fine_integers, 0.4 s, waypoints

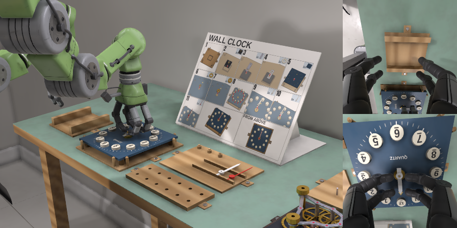R 466 47 34, -4 0 -100, 3 100 0, 20, tips 19 -19 130, 18 17 130, -18 18 131, -18 -18 131. L 426 306 94, 0 0 -100, 100 0 0, 80, tips 18 48 147, 18 -48 147, -18 -48 146, -18 48 146. Base. Camera -297 -1075 588, 59 73 -35, 76 -65 -6
46582,4666,3398,-499,-30974,-45,2038,1869,-1908,13000,1842,1729,12988,-1842,1799,13068,-1842,-1786,13073,42557,30563,9373,-22159,-22244,4,7966,1842,4768,14654,1842,-4798,14675,-1842,-4787,14640,-1842,4778,14648,0,0,0

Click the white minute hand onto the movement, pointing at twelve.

47356,-935,6084,-373,-30960,-29,2137,1868,-1886,12950,1842,1810,13017,-1842,1943,13068,-1842,-1929,13073,42579,30561,9346,-22154,-22240,20,8010,1842,4784,14653,1842,-4830,14674,-1842,-4753,14641,-1842,4787,14641,7,-14,-1
